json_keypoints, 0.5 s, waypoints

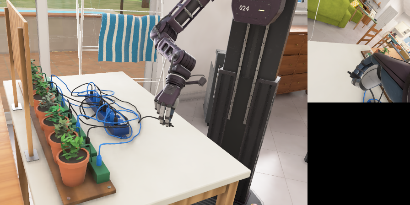R 507 -107 107, 5 0 -100, 100 4 5, 9, tips 12 28 104, 19 50 105, 5 50 105, -8 36 47, -18 35 42. Base. Camera 1272 245 536, -81 -43 -40, -50 86 9
{"arm": {"points": [501.0, -107.0, 226.9, 492.2, -107.6, 106.3, 521.5, -106.6, 107.7], "thumb": [12.4, 28.4, 104.2], "index": [19.3, 50.4, 105.2], "middle": [5.2, 50.3, 104.8], "ring": [-8.1, 36.1, 46.5], "little": [-18.4, 35.3, 42.5]}, "base": [0.0, 0.0, 0.000]}

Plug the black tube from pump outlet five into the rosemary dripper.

{"arm": {"points": [487.4, -128.0, 242.2, 485.1, -136.7, 122.2, 503.2, -128.2, 122.9], "thumb": [12.4, 36.4, 101.2], "index": [18.7, 46.1, 103.7], "middle": [5.0, 45.2, 102.7], "ring": [-8.2, 36.2, 46.3], "little": [-17.9, 34.5, 43.1]}, "base": [0.0, -0.2, 0.000]}
